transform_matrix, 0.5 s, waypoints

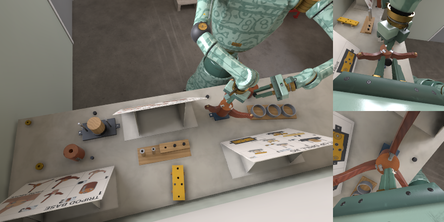R 560 -16 142, 0 0 -100, -44 -90 0, 0. L 534 92 217, 21 -80 -57, -97 -26 0, 19. Base. Camera 1074 -281 966, -42 -5 -91, -21 98 4
right matrix: 0.896 -0.444 -0.002 0.560 -0.444 -0.896 0.001 -0.016 -0.002 0.000 -1.000 0.142; gripper: 0.000
left matrix: 0.146 -0.966 0.214 0.534 -0.548 -0.259 -0.795 0.092 0.824 -0.001 -0.567 0.217; gripper: 0.019
base: 0.000 0.000 0.000

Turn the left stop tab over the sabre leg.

right matrix: 0.845 -0.535 0.000 0.561 -0.535 -0.845 -0.001 -0.010 0.000 0.001 -1.000 0.131
left matrix: 0.146 -0.966 0.215 0.534 -0.548 -0.259 -0.795 0.092 0.823 -0.002 -0.567 0.217; gripper: 0.000
